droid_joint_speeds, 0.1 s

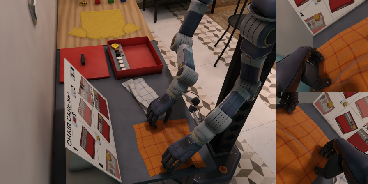R joints -36 27 -39 73 -15 -74 59, 375 187 796, 1 -1 -100, 95 31 1, 37, tips 15 21 125, 21 72 125, 4 72 125, -13 73 122, -27 75 109. L joints 12 -10 28 106 25 -63 -33, 369 379 799, 5 0 -100, -98 -18 -5, 57, tips 15 -11 124, 21 -82 125, 4 -83 126, -13 -83 122, -28 -86 109. Torso joints 615. Base. Camera 631 851 1633, -16 -71 -69, -98 20 3

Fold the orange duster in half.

[0.00, 0.00, 0.00, 0.00, 0.00, 0.00, 0.00, 0.61, 0.000, 0.000, 0.000, 0.000, 0.000, 0.000, 0.000, 0.000, 0.000, 0.000, 0.000, 0.000, 0.000, 0.000, 0.000, -0.01, -0.03, -0.02, -0.04, 0.01, 0.07, 0.00, 0.41, 0.000, 0.000, 0.000, 0.000, 0.000, 0.000, 0.000, 0.000, 0.000, 0.000, 0.000, 0.000, 0.000, 0.000, 0.000, 0.000, 0.000, 0.000, 0.00]
